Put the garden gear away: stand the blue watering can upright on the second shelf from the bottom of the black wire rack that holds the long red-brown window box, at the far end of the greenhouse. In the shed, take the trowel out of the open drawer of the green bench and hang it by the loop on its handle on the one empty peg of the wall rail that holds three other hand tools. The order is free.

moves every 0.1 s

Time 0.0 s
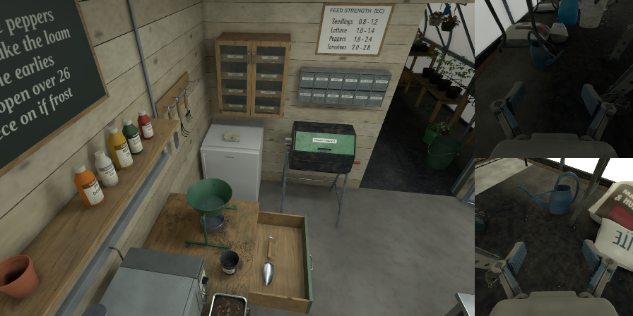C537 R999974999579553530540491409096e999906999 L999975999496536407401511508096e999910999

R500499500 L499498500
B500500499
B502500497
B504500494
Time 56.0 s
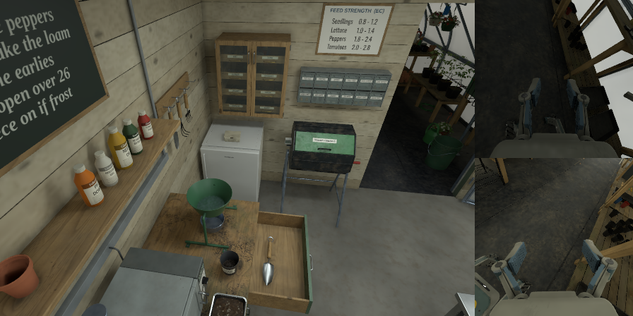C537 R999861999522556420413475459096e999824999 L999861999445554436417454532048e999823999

B557501512
B554501511
B550501511
B547501510
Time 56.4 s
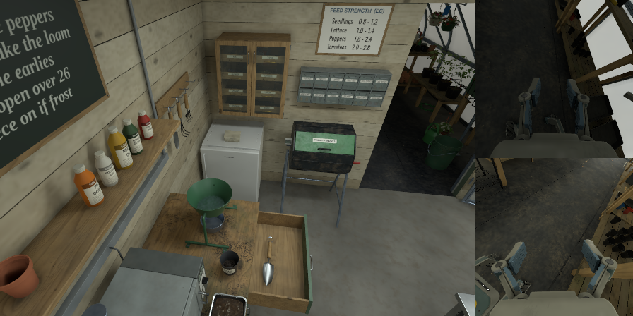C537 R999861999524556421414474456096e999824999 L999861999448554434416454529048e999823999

B542501509
B538500508
B533500507
B528500506
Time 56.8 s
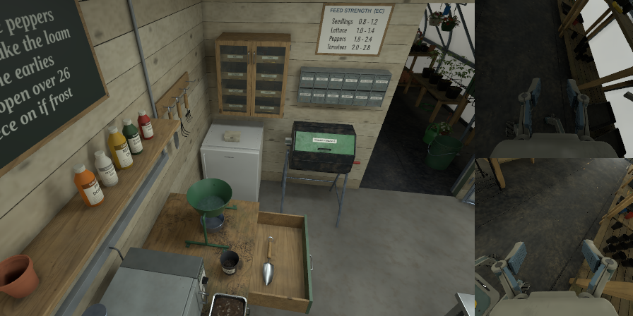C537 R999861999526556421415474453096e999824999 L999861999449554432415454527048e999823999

B524500505
B519500504
B514500503
B509500502
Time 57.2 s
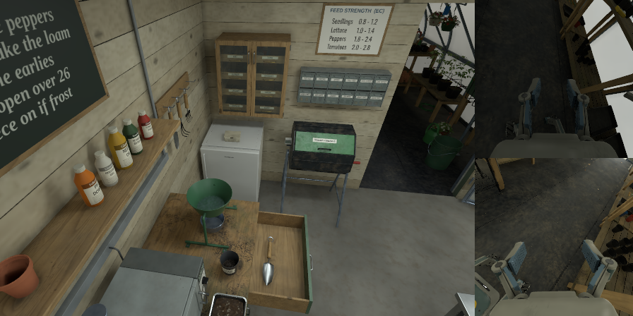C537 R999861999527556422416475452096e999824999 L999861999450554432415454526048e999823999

hold
B503501501
B506501500
B512501500
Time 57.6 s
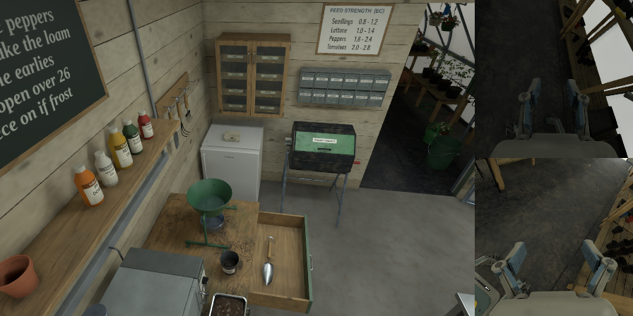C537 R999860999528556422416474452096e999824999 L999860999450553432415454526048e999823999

B517501500
B522502500
B527502500
B533502500
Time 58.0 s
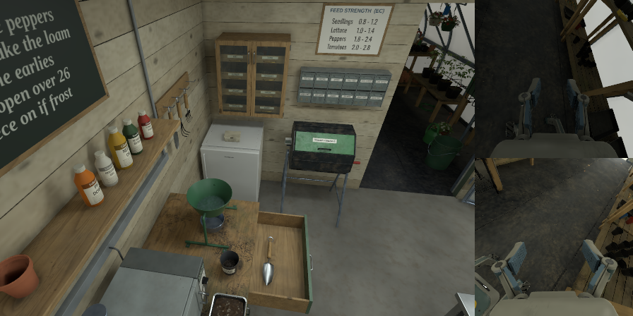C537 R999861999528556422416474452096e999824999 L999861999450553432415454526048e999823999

B538502500
B542503500
B546503500
B550504500
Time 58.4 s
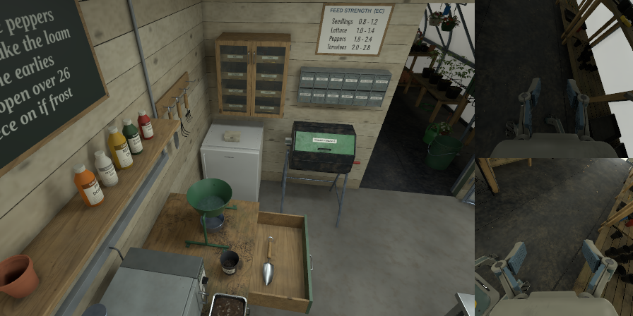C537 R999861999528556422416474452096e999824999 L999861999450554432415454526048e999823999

B554504499
B558504499
B561504500
B564504500
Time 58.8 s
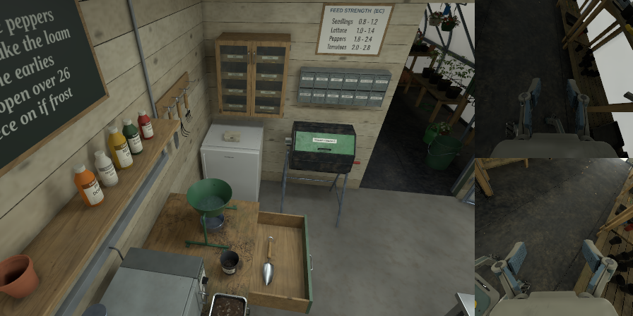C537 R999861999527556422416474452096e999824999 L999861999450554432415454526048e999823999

B566505500
B569505500
B571505500
B572505500
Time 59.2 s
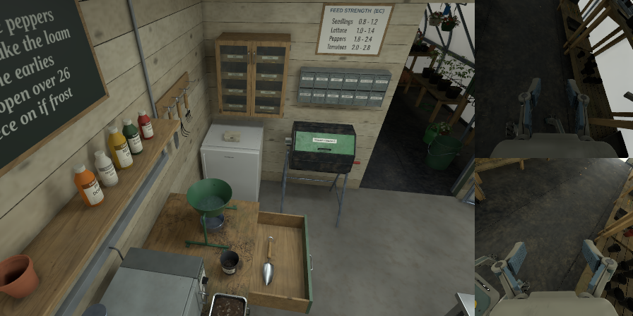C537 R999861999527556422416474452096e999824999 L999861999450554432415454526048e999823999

B573505500
B574505500
B574505499
B574506499
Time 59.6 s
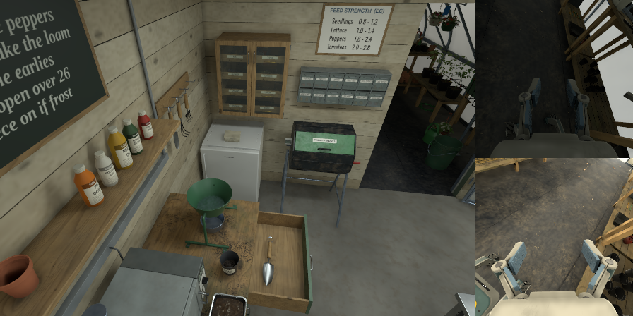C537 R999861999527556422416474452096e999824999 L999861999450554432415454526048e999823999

B574506500
B573505500
B572505500
B571505500
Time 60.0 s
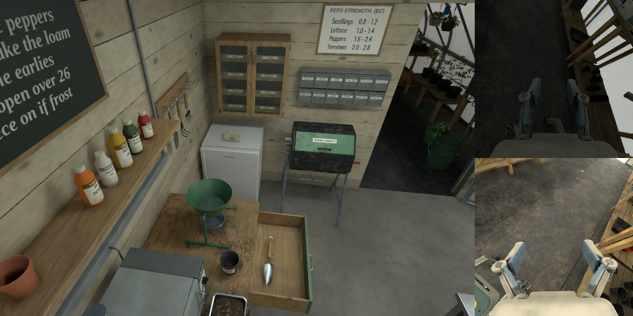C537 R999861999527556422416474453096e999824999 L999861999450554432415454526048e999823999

B569505500
B566504500
B563504500
B561504499
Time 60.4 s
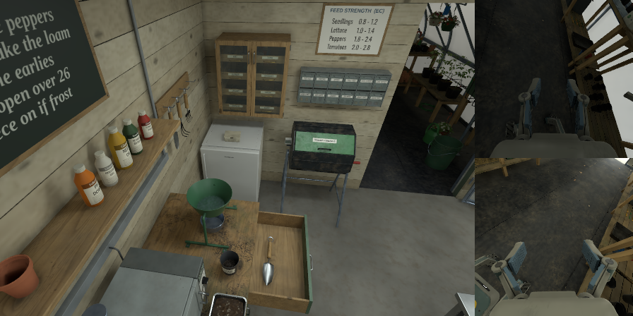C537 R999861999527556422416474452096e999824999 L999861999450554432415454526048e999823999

B558504499
B553504500
B549504500
B546503500
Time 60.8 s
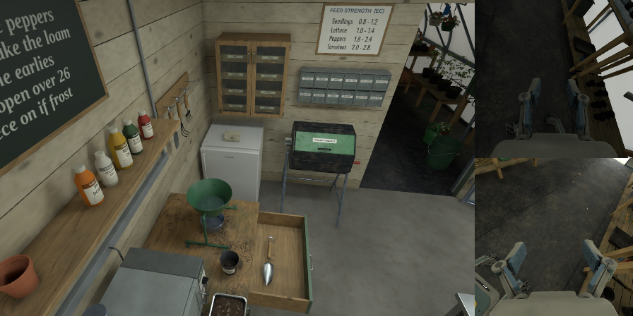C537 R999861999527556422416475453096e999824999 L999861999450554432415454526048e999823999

B542503500
B536503500
B531502500
B527501500
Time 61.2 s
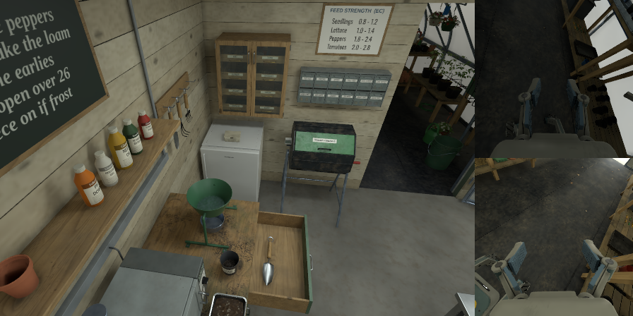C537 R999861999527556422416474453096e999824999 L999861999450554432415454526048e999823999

B522501500
B517502500
B511501500
B506500500
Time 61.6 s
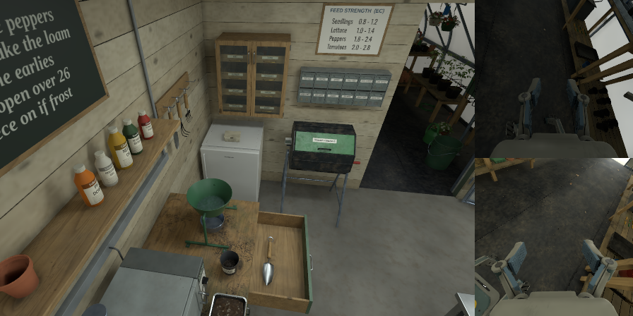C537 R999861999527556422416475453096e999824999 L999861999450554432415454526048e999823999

B503500500
B505501500
B509501500
B515501500
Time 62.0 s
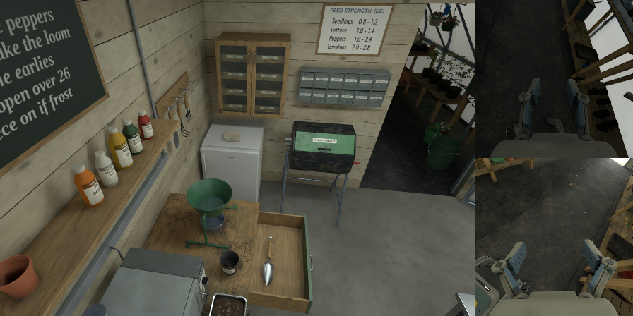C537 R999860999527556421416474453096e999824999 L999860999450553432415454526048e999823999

B521501500
B526502500
B531502500
B536503500
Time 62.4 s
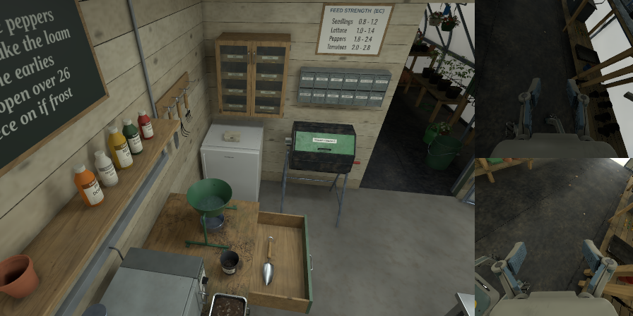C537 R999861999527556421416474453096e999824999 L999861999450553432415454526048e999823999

B540503500
B545503500
B549503500
B553504500
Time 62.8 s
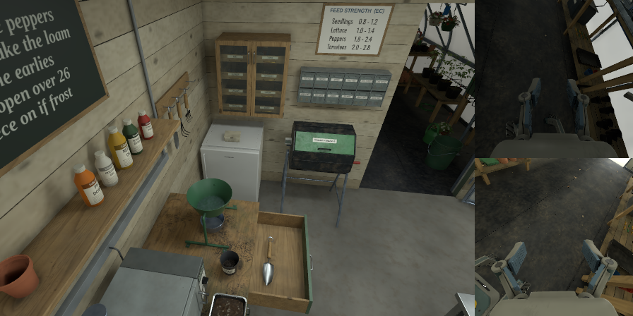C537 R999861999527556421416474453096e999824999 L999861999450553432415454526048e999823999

B556504500
B560504500
B563504500
B566505500
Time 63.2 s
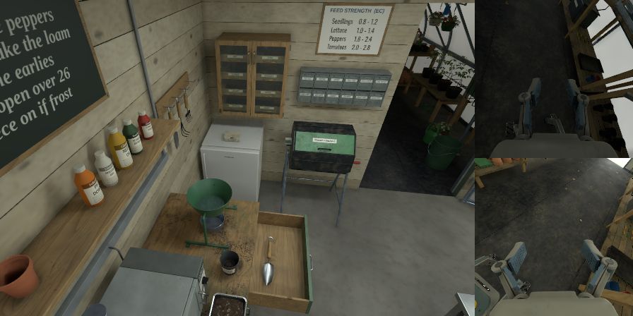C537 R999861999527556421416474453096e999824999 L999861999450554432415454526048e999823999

B568505500
B570505500
B572505500
B573505500
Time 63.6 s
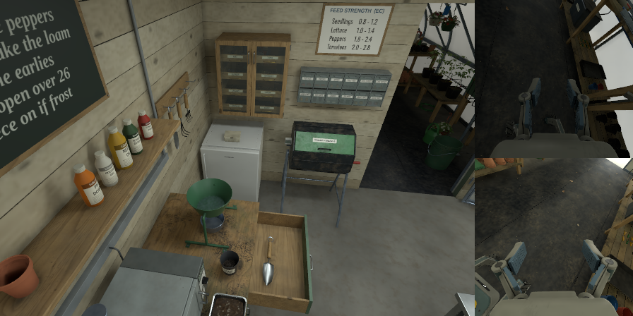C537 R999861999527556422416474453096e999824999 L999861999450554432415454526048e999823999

B574505500
B574505500
B574505500
B574505500
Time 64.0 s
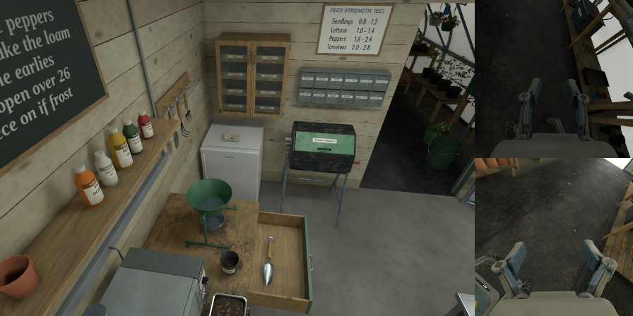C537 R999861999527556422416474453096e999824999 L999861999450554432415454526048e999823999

B574506500
B573506500
B571505500
B569504500
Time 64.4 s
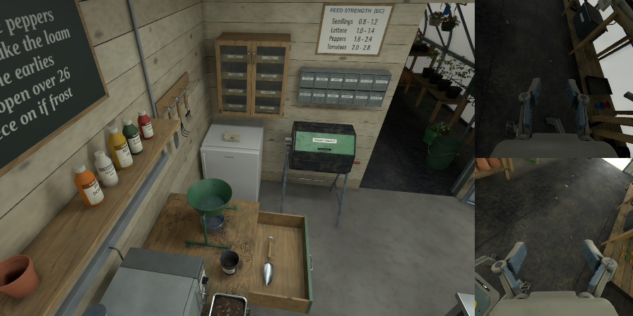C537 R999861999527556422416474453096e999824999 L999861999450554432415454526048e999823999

B567504500
B565505500
B562505500
B559504500
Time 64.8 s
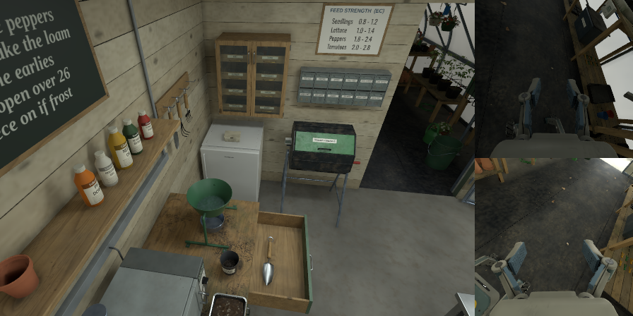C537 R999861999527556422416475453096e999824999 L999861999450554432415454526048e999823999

B555504500
B551504500
B547503500
B543503500
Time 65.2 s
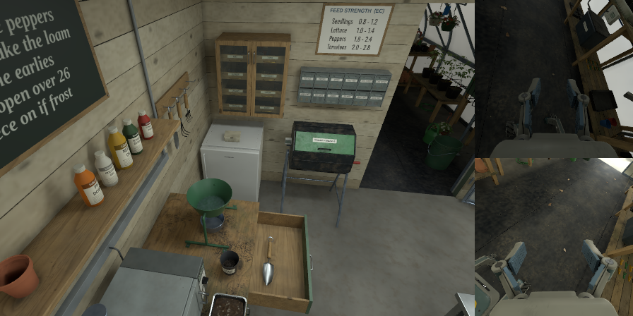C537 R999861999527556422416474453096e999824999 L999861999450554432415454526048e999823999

B538503500
B533502500
B529502500
B524502500
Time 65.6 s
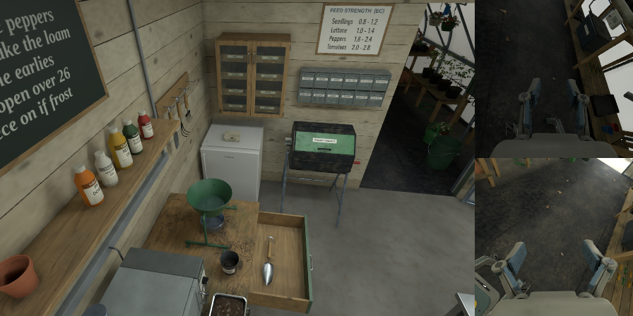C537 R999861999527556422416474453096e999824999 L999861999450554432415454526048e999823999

B518501500
B513500500
B508500500
hold
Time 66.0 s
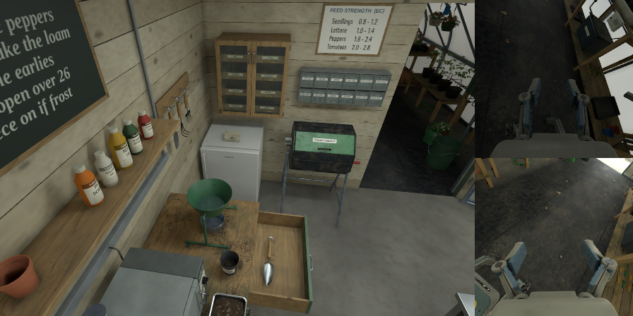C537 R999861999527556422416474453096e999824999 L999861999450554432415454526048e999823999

hold
hold
B503500500
B509501499
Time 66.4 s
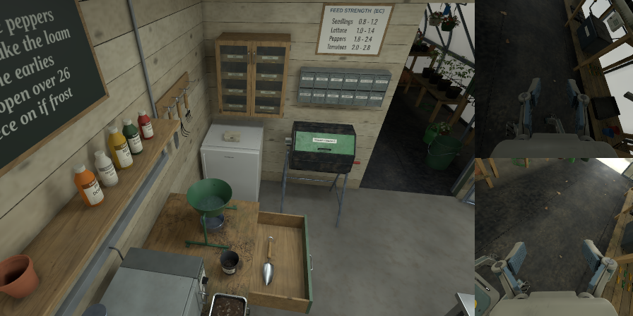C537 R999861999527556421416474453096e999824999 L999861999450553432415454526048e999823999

B517502498
B526502497
B535503496
B542504496
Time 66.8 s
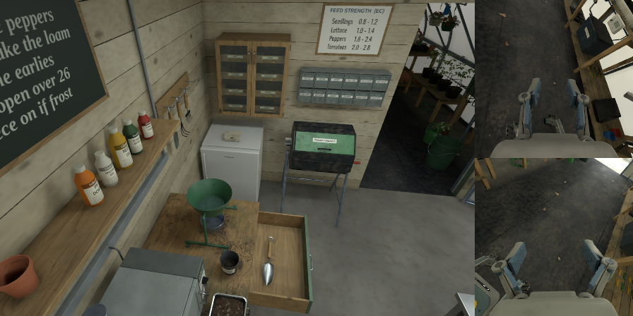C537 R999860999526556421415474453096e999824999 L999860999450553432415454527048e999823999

B549504495
B555504494
B560505493
B564505493
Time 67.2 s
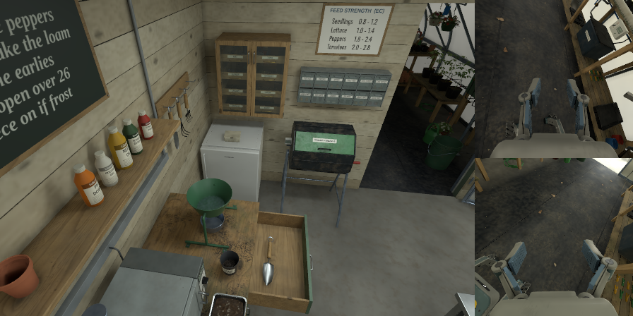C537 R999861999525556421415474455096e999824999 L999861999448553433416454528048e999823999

B567505493
B570506493
B570506493
B570506493
